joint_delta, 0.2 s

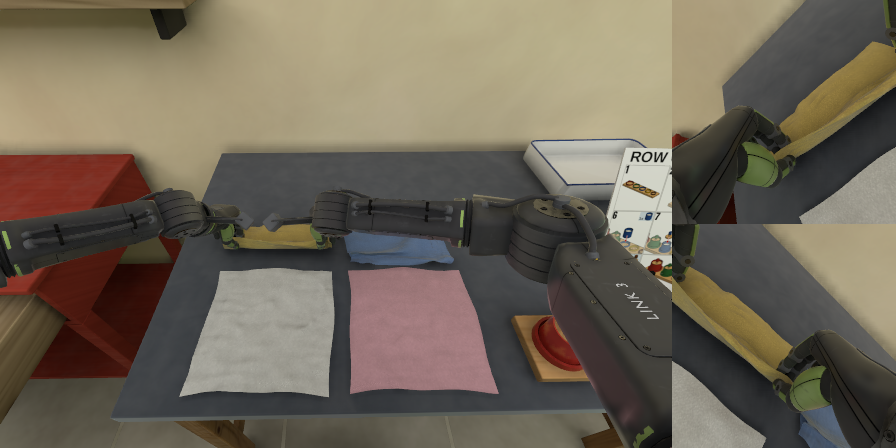R joints 78 11 -98 81 43 -64 77, 562 36 33, 1 1 -100, 99 13 1, 0, tips 17 42 122, 20 56 126, 5 56 125, -13 50 122, -27 52 109. L joints 80 49 -102 95 48 -47 61, 566 233 30, 1 0 -100, -100 8 -1, 0, tips 17 -42 122, 23 -55 126, 4 -58 124, -12 -52 122, -28 -54 109. Torso joints 405. Base. Head 0 46. Camera 104 2 575, 69 0 -72, 0 -100 0

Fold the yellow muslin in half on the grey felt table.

R493507496515488493512500t500512495i500488496m500497498r500500500l500500500 L489510501514481498517500t500487494i498513495m500502499r500500500l500500500
